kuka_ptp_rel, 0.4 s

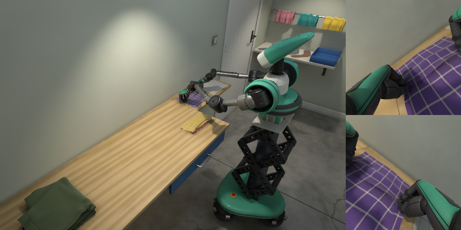R joints 58 28 -53 62 43 -54 26, 671 -188 875, 0 8 -100, 100 5 0, 0, tips 15 38 125, 23 50 125, 4 48 125, -12 47 122, -28 49 109. L joints 61 3 -52 49 25 -58 37, 672 14 876, 0 -7 -100, -100 5 0, 0, tips 15 -42 126, 23 -48 125, 4 -50 126, -12 -47 122, -28 -49 109. Torso joints 304. Base. Camera -323 1496 1924, 50 -66 -56, -79 -61 1

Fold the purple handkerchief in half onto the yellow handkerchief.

R: PTP_REL {A1 0.23, A2 0.65, A3 0.25, A4 1.67, A5 -0.05, A6 -1.25, A7 0.57}
L: PTP_REL {A1 0.00, A2 0.72, A3 0.24, A4 2.01, A5 0.04, A6 -1.43, A7 0.23}
